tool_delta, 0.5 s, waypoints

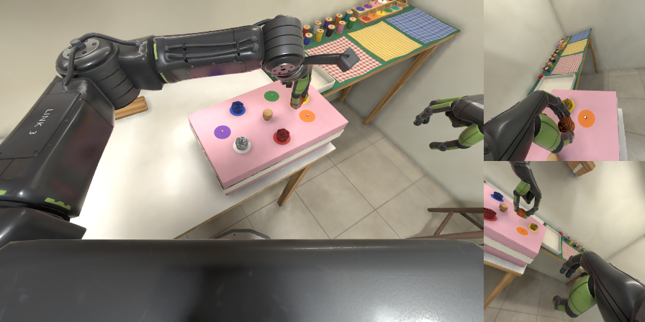R 416 350 258, -1 96 26, -26 -26 93, 43, tips 15 18 124, 24 76 125, 6 76 125, -10 40 66, -21 39 59. L 149 375 386, 17 98 -5, -38 1 -92, 26, tips 15 -26 124, 23 -66 125, 6 -68 125, -10 -43 56, -22 -42 51. Base. Head 0 62. Camera 569, 0 88 47, 100 0 0

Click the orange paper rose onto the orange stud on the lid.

R500500501500500500501t500500500i500500500m500500500r500500500l500500500 L533485527499500507485t502474491i498513496m499514494r500500500l501501501 B500500500
